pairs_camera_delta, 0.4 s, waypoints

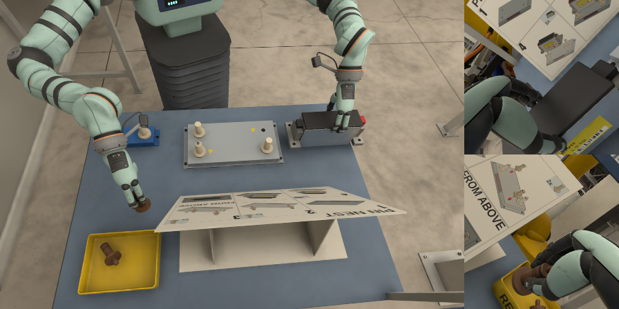R -206 93 561, 9 75 66, 38 58 -72, 12, tips 13 27 104, 18 51 106, 3 52 105. L 281 -98 712, -3 48 88, -8 -87 48, 49, tips 13 -8 105, 17 -70 106, 3 -71 106. Base. Camera 677, 3 -48 -87

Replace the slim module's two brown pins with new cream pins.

R: position x=-21 y=+91 z=-19 rotation rx=-7.3 ry=+6.5 rz=+4.0 grip=-12 thumb thumb_x=+0 thumb_y=+7 thumb_z=-2 index index_x=-1 index_y=-6 index_z=-2 middle middle_x=+0 middle_y=-3 middle_z=-1 | L: position x=-1 y=-4 z=-5 rotation rx=+0.0 ry=+0.1 rz=-0.1 grip=-15 thumb thumb_x=+3 thumb_y=-40 thumb_z=-12 index index_x=-1 index_y=+27 index_z=-6 middle middle_x=+0 middle_y=+16 middle_z=-4 | base forward=+0 left=+0 turn_left=+0.0
